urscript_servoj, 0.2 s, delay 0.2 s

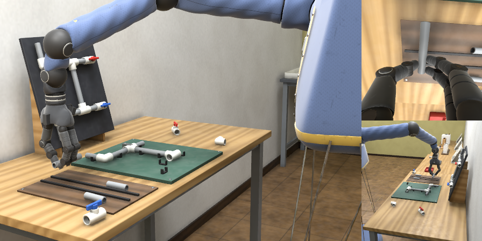R joints 100 1 -119 70 -66 18 -4, 878 118 72, 1 0 -100, -97 25 -1, 14, tips 0 -18 175, 15 19 177, -15 18 178. Torso joints 760. Base. Camera 129 1412 514, 26 -94 -22, -96 -27 -1
servoj([1.7487, 0.0117, -2.0754, 1.2256, -1.1493, 0.3184, -0.0761])
rq_move(232)
set_thumb([0.000, -0.018, 0.175])
set_index([0.015, 0.019, 0.177])
set_middle([-0.015, 0.018, 0.178])
set_torso([0.760])
set_base([0.000, 0.000, 0.0000])

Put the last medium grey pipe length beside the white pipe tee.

servoj([1.7897, 0.1886, -2.0278, 1.5769, -1.1609, 0.2115, 0.0664])
rq_move(255)
set_thumb([0.000, -0.005, 0.170])
set_index([0.015, 0.008, 0.173])
set_middle([-0.015, 0.008, 0.174])
set_base([0.000, 0.000, 0.0001])
